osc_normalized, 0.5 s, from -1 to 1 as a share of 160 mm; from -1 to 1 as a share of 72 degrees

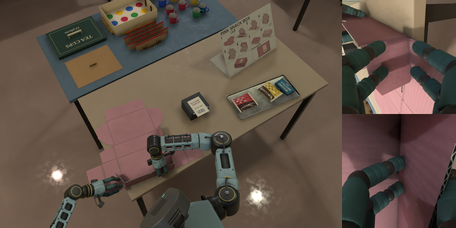R 403 -95 782, -23 1 -97, -97 4 23, 0, tips 19 1 128, 19 14 130, -19 12 130, -19 0 127. L 427 131 808, -3 -82 -57, 2 57 -82, 30, tips 19 23 131, 19 -23 131, -19 -22 131, -19 23 131. Base. Camera -121 79 2224, 47 -22 -85, -46 -89 -2

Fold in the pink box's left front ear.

[0.002, -0.001, 0.001, 0.000, 0.000, 0.000, 1.00, 0.000, 0.000, 0.000, 0.000, 0.000, 0.000, 0.000, 0.000, 0.000, 0.000, 0.007, -0.015, -0.023, -0.323, 0.002, 0.000, 0.000, 0.000, 0.41, 0.000, 0.000, 0.000, 0.000, -0.023, 0.009, 0.000, 0.000, 0.000, 0.000, 0.000, 0.000, 0.000, 0.000, 0.000]
